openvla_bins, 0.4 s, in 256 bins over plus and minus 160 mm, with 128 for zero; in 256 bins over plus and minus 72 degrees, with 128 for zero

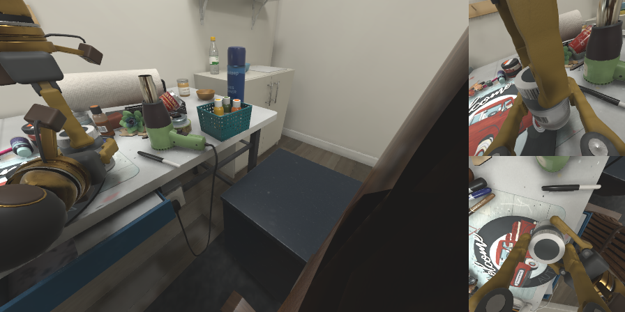R -289 -44 283, -1 81 59, 77 39 -51, 57. L -291 -10 312, -43 -35 83, 90 -26 36, 60. Camera 253, 1 -81 -59

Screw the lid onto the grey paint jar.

128 127 128 128 153 146 121 128 128 128 128 126 127 131
